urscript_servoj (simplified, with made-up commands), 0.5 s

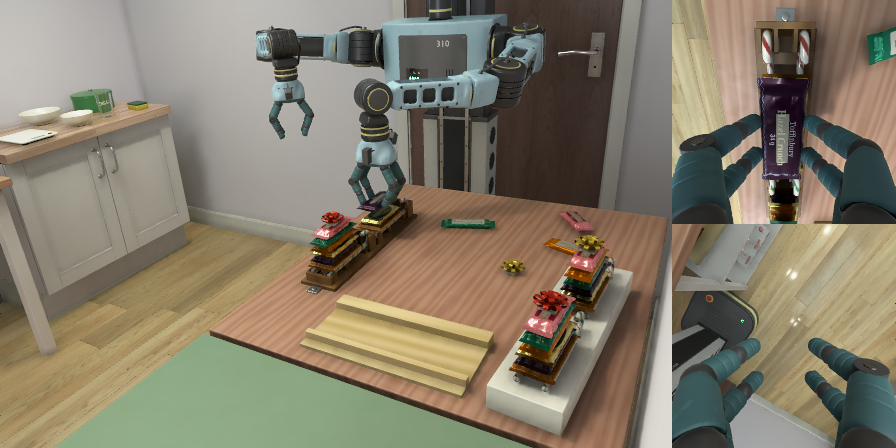R joints 103 68 -93 117 -81 96 -79, 418 -272 170, 0 1 -100, 61 -79 -1, 44, tips 19 -30 131, 19 31 132, -19 29 131, -19 -29 131. L joints 81 10 -78 56 -103 94 134, 582 62 87, 0 0 -100, 1 100 0, 38, tips 18 26 131, 19 -28 131, -19 -29 131, -19 25 131. Torso joints 642. Base. Camera 1586 605 544, -76 -50 -41, -52 85 -8
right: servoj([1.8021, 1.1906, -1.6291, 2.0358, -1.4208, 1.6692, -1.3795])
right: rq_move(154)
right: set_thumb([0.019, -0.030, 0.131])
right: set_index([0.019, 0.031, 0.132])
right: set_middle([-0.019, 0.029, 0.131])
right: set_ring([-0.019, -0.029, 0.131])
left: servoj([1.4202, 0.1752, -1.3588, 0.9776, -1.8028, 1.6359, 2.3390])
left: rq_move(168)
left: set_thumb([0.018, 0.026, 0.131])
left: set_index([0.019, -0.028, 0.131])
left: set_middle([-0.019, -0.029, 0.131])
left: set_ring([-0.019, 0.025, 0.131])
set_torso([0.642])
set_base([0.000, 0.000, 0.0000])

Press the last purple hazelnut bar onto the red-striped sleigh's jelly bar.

right: rq_move(155)
right: set_index([0.019, 0.030, 0.131])
right: set_middle([-0.019, 0.030, 0.131])
left: servoj([1.3895, 0.1782, -1.3725, 0.9734, -1.8163, 1.6032, 2.3425])
left: rq_move(202)
left: set_thumb([0.018, 0.018, 0.129])
left: set_index([0.019, -0.014, 0.128])
left: set_middle([-0.019, -0.015, 0.127])
left: set_ring([-0.019, 0.012, 0.127])
set_base([0.000, 0.000, 0.0002])
